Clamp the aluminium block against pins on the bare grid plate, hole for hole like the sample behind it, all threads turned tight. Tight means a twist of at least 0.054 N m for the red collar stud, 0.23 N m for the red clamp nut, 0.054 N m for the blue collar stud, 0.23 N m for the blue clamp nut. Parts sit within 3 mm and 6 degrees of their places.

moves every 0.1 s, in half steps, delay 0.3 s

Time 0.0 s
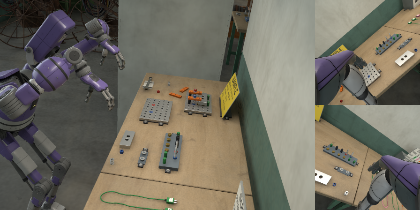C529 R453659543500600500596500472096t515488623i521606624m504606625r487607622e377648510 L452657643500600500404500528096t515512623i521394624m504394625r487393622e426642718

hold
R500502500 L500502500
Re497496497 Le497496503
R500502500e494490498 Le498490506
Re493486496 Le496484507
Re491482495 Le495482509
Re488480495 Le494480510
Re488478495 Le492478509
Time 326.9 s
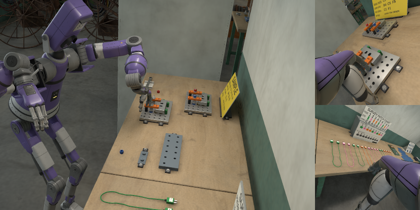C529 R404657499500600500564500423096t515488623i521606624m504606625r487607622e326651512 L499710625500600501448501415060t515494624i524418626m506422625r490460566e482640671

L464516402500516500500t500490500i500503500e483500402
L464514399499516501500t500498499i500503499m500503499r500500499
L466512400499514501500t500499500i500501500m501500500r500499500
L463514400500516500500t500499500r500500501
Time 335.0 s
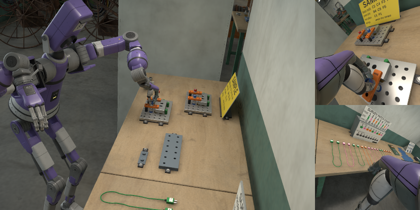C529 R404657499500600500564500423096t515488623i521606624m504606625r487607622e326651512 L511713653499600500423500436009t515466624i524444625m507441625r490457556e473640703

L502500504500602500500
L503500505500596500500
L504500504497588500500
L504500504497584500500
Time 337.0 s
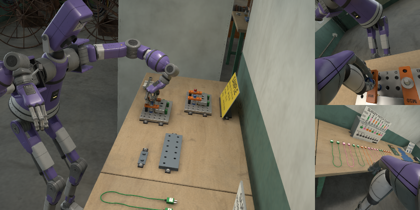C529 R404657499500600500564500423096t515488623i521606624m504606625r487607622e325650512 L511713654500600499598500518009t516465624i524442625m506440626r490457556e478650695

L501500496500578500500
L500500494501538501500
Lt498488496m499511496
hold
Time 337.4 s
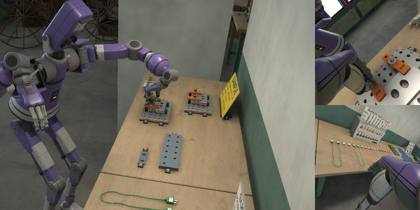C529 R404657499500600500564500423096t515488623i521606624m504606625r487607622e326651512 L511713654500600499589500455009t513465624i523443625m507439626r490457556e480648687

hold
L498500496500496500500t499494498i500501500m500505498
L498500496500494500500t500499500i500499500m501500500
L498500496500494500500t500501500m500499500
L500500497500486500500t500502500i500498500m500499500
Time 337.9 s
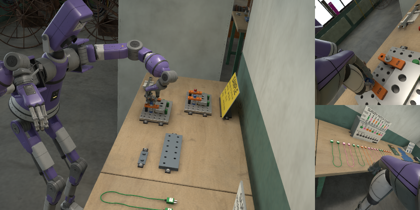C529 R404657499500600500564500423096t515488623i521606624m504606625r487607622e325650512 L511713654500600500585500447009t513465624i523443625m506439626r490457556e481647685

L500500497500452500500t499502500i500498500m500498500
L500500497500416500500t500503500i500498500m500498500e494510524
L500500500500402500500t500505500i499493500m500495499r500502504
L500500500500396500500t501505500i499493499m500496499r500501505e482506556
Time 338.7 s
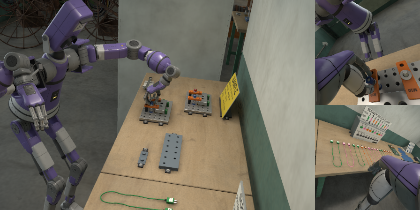C529 R404657499500600500564500423096t515488623i521606624m504606625r487607622e326651512 L511713654500600501596500529025t514472624i523433625m506432625r490458560e478650694

L499500501499400499500
L500498500499398499500e437504580
L500500500500402500500
L500500500500406500500
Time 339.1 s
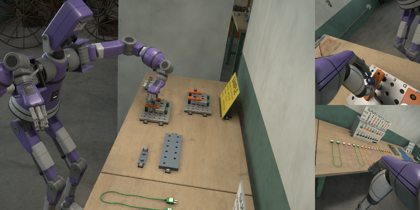C529 R404657499500600500564500423096t515488623i521606624m504606625r487607622e325651512 L511713654500600501547499588025t515473624i523433625m506433625r490460566e469650711

L499500501500412500500
L497500500499418499500
L499500499499420499500
L499500499500422500500
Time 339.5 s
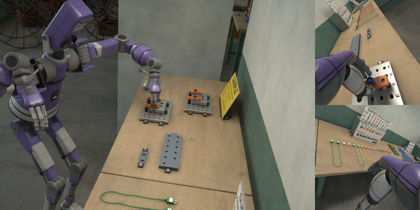C529 R404657499500600500564500423096t515488623i521606624m504606625r487607622e325651512 L511713654500600501476499597025t515473624i523433625m506433625r490460566e457652726

L500500500500420500500
L503500500500416500500
L503500500500410500500
L501500499500406500500
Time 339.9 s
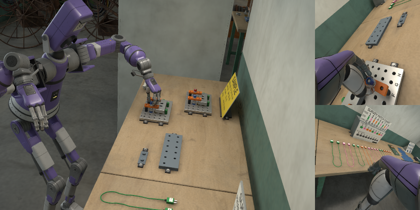C529 R404657499500600500564500423096t515488623i521606624m504606625r487607622e325651512 L510713654499600501425499567025t515473624i523433625m506433625r490460566e451654731

L501500499501400499500e562476445
L503500500501396499500
L504498501501396499500
L500502500501396501500e563478411
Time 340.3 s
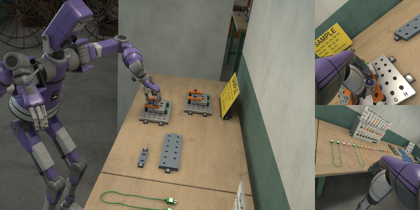C529 R404657499500600500564500423096t515488623i521606624m504606625r487607622e326651512 L510714654499600500400499504025t515473624i523433625m506433625r490460566e457653726

L500500500501398501500
L500498500503398503500e543494418
L499500501503396503500
L500502500501396501500e527488430
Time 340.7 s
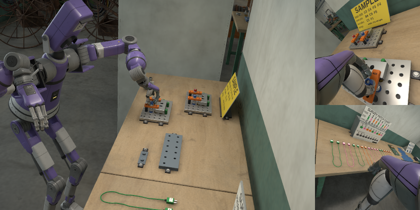C529 R404657499500600500564500423096t515488623i521606624m504606625r487607622e326651512 L511713653500600499426500433025t515473624i523433625m506433625r490460566e471648709

L499502499501396501500e519470437
L501496499500416500500e513478452
L500498500500458500500
L499500501500488500500
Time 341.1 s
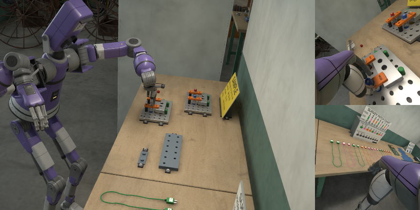C529 R404657499500600500564500423096t515488623i521606624m504606625r487607622e326651512 L511714654500600500496500400025t515473624i523433625m506433625r490460566e478646694

hold
hold
L499500499t500496500i501504500m500505500
L497498500500502500500
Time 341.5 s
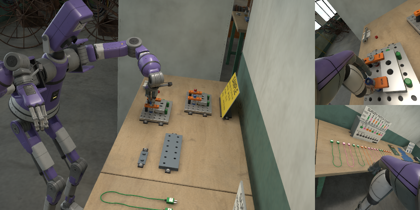C529 R404657499500600500564500423096t515488623i521606624m504606625r487607622e326651512 L511713654500600500525500403025t515473624i523433625m506433625r490460566e480644688

L497498500500504500500t500496500i500504500m500505500
L500500500500504500500t500496500i500504500m500505500
L500500500500504500500t500496500i500504500m500505500
L500500500500512500500t500496500i500504500m499500500
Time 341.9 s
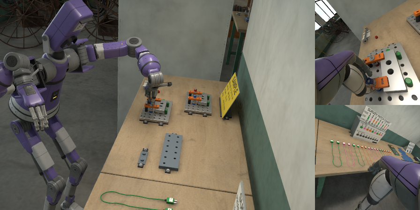C529 R404657499500600500564500423096t515488623i521606624m504606625r487607622e326651512 L510713654500600500524500403018t515470624i524437625m506437625r490460566e480644688

L500500500500548500500t500501500m500499499
L500502500500582500500t500495498i499502499m500504498e489484533
L500500500500598500500t501490497i499503499m500507498r500500497
L500500500500604500500t501485495i499504498m500508497
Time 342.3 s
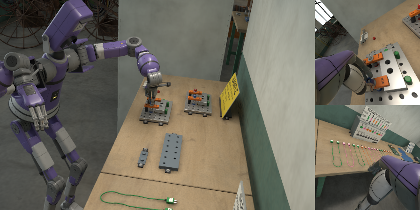C529 R404657499500600500564500423096t515488623i521606624m504606625r487607622e326651512 L510713654500600500514500401013t515468625i524440626m506439626r490460566e479644689

L499500501500602500500i499505498r500500497e467496570
L499500501500602500500t499486495r500500497e459512582
L500500503499600501500
L501500501497604500500t498487496r500500497e438542597
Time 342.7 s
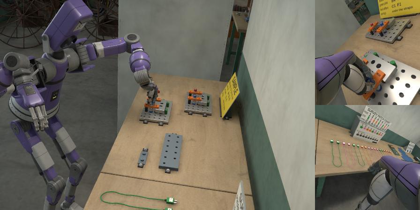C529 R404657499500600500564500423096t515488623i521606624m504606625r487607622e325651512 L510713653500600500442500418010t517466624i523442625m506441625r490460563e476641698

L501500501499602499500r500500497
L500500503499602499500
L501500501497596500500t498487496r500499498
L501500501497590500500
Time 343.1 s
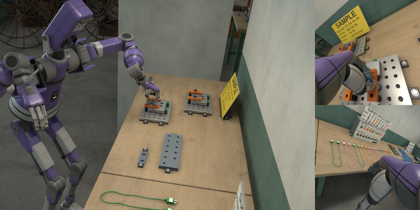C529 R404657499500600500564500423096t515488623i521606624m504606625r487607622e326651512 L510713653499600501402499483010t516466624i523442624m507441625r490460560e465646717

L501500501499586501500
L503500503499580501500r500499499
L503500503497580500500
L503500503499578499500
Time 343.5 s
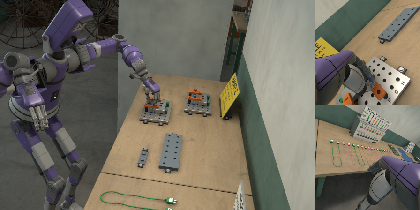C529 R404657499500600500564500423096t515488623i521606624m504606625r487607622e326651512 L510713653499600501419499558010t516466624i523442624m507441625r490459557e451654730

L503500503500580500500t498487496i500504499r500499499
L503500500500584500500
L503500500499590501500
L503500500499598501500
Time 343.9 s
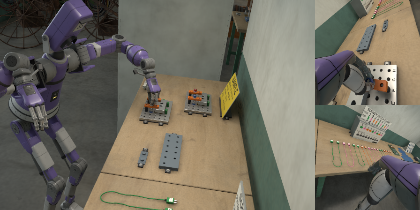C529 R404657499500600500564500423096t515488623i521606624m504606625r487607622e326651512 L510713654500600501459499591010t516466624i523442625m507440625r490458557e452654730

L501500499500602500500e567486428
L501500499501602501500
L501500499501602501500
L501500499501602501500
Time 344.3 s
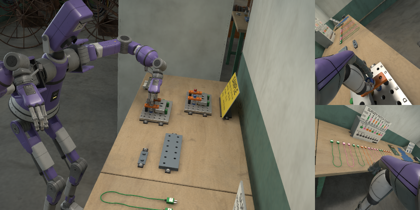C529 R404657499500600500564500423096t515488623i521606624m504606625r487607622e326651512 L510713654501600500537500593010t516466624i524442625m507440625r490457556e465651718

L500500497501606501500e548496409
L500500497501604501500e539488414
L500500497503604500500
L500500497503604500500e518490441
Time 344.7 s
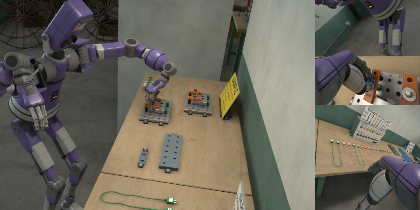C529 R404657499500600500564500423096t515488623i521606624m504606625r487607622e326651512 L510714654500600499587500550010t516466624i524442625m507440625r490457556e474651704

L499500499501604501500
L499500499501586501500e508488470
L499500499503542500500
L499498499503512500500
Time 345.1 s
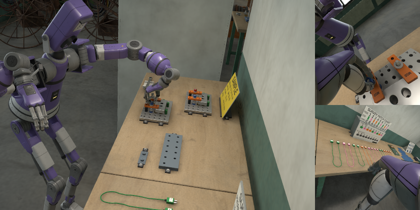C529 R404657499500600500564500423096t515488623i521606624m504606625r487607622e326651512 L511714654500600499596500474010t516466624i524442625m507440625r490457556e480649690

hold
hold
Lt498493498i499502500m499504499
L499500499500496500500t500499500i500501500m500501500
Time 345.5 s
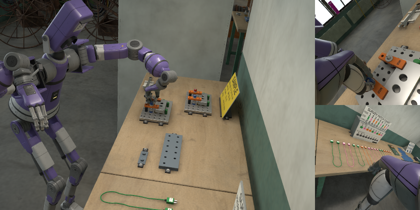C529 R404657499500600500564500423096t515488623i521606624m504606625r487607622e326651512 L511714654500600500585500447010t516466624i524442625m507440625r490457556e481647686

L499500499500494500500t500501500i500499500m500499500
L499500499501486499500t500501500i500498500m500498500
L499500499501452499500t500502500i500497500m500498500
L500500500500416500500t500502500i500497500m500497500e494508524
L500500503500400500500t499505500i500494500m500495500r500501503
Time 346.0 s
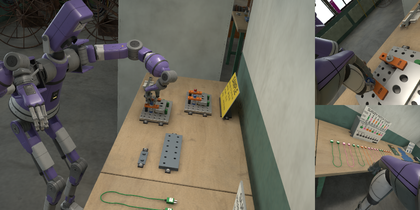C529 R404657499500600500564500423096t515488623i521606624m504606625r487607622e326651512 L510713654500600500588500452013t516468625i524441625m507439625r490457556e480647686

L500500503500400500500i499494500r500502506
L500500500499398501500i499496500r500503507e473502567
L500500500499398501500r500501506
L499500501500396500500r500500504
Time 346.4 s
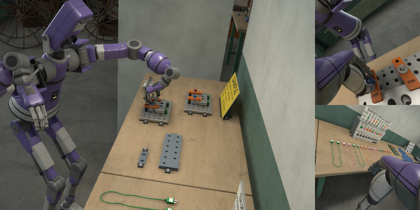C529 R404657499500600500564500423096t515488623i521606624m504606625r487607622e326651512 L510713654500600500598499520023t515472625i524434625m507434625r490458559e478650695

L499502501500398500500
L500498500499396499500e440500586
L500498500499398499500
L499500501500402500500r500501501
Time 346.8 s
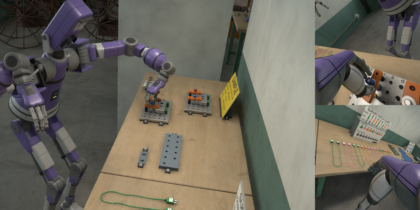C529 R404657499500600500564500423096t515488623i521606624m504606625r487607622e325650512 L510714654500600501563499577025t515473625i523433625m507433626r490459565e472650707

L499500501500408500500
L500500500500414497500
L499500499499418499500
L499500499500420500500
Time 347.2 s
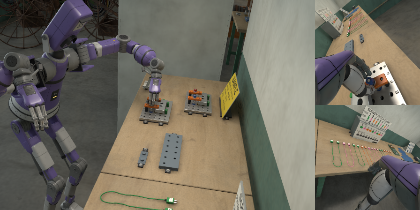C529 R404657499500600500564500423096t515488623i521606624m504606625r487607622e325650512 L510714654499600501492499600025t515473625i523433625m507433626r490460566e459651724

L499500499500420500500
L500500500500420500500
L501498499500418500500
L501500499499412499500
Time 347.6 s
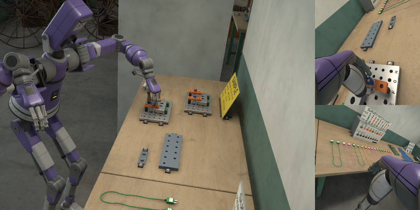C529 R404657499500600500564500423096t515488623i521606624m504606625r487607622e325650512 L510714654499600501435499576025t515473625i523433625m507433626r490460566e451653730

L503500500500404497500
L503500500501398499500e565478442
L503500500500398500500
L501498501501394501500
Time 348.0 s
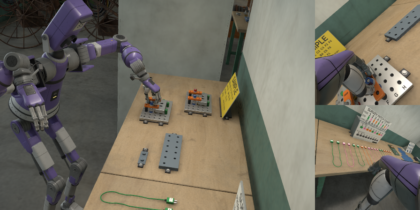C529 R404657499500600500564500423096t515488623i521606624m504606625r487607622e325650512 L510714654500600500401500513025t515473625i523433625m507433626r490460566e457652726

L500500500501394501500e564476410
L500500500501396501500
L500500500501394501500e545492417
L499502499503394503500
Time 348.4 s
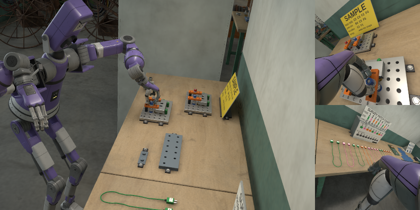C529 R404657499500600500564500423096t515488623i521606624m504606625r487607622e325650512 L510714654500600499420499440025t515473625i523433625m507433626r490460566e470648710

L499500499503396503500e527486430
L500500500501398501500e519470437
L501498499501416499500e511478454
L500498500500452500500
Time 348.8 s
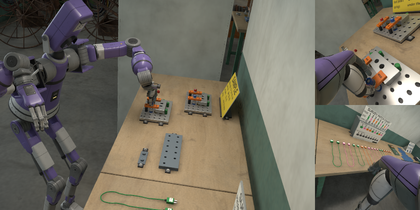C529 R404657499500600500564500423096t515488623i521606624m504606625r487607622e326651512 L510714654499600500488500401025t515473625i523433625m507433626r490460566e478646693

hold
hold
hold
Lt500495500i500504500m500505500
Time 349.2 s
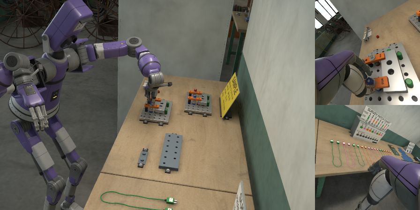C529 R404657499500600500564500423096t515488623i521606624m504606625r487607622e325651512 L510713654500600500527500404025t515473625i523433625m507433626r490460566e480643688

Lt500494500
L500502500500502500500i500505500m500506500
L500502500500504500500t500495500i500505500m500506500
L500500500500506500500t500500499i500505500m500506500
L500500500500514500500i500505500m500501499
